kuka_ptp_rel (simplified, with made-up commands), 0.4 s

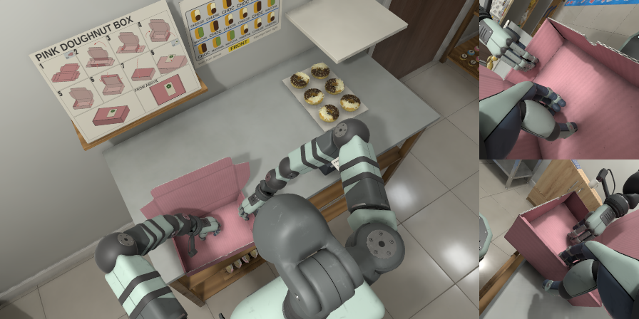R joints 95 35 39 102 8 -7 -109, 417 -107 836, 0 -2 -100, 13 99 -2, 32, tips 13 21 105, 18 65 105, 3 65 105, -10 64 102. L joints 96 15 33 91 7 -11 -102, 440 65 817, 1 16 -99, 2 99 16, 31, tips 13 -18 105, 18 -60 105, 3 -62 105, -11 -61 102. Torso joints 812. Base. Camera 28 95 1987, 46 -21 -86, -51 -86 -7

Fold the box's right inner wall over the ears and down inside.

R: PTP_REL {A1 0.81, A2 -4.11, A3 -0.62, A4 -1.03, A5 4.41, A6 1.96, A7 3.20}
R: GRIP(26.3)
R: SET_thumb({thumb_x 0.2, thumb_y 3.6, thumb_z 0.0})
R: SET_index({index_x -1.1, index_y -0.5, index_z 0.0})
L: GRIP(36.0)
L: SET_middle({middle_x 1.1, middle_y 0.4, middle_z -0.2})
